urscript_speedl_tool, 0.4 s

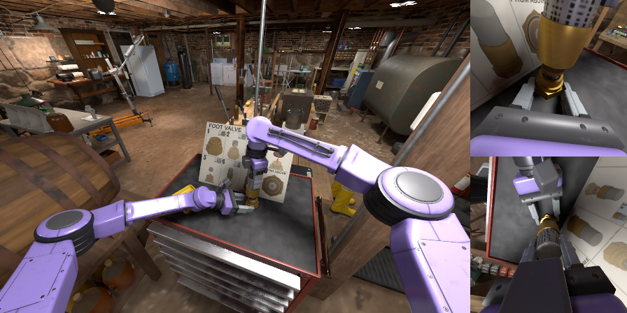R 72 417 434, 0 100 0, -24 0 97, 44. L 55 546 429, 89 41 22, 24 0 -97, 51. Base. Camera 566, 0 58 82, 100 0 0

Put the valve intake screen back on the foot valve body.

speedl(in_tool([-0.004, 0.000, 0.060, 0.00, 0.00, 0.00]), a=5) # right
rq_move(163) # right
speedl(in_tool([0.000, 0.000, 0.000, 0.00, 0.00, 0.00]), a=5) # left
rq_move(143) # left
set_base([0.000, 0.000, 0.000])
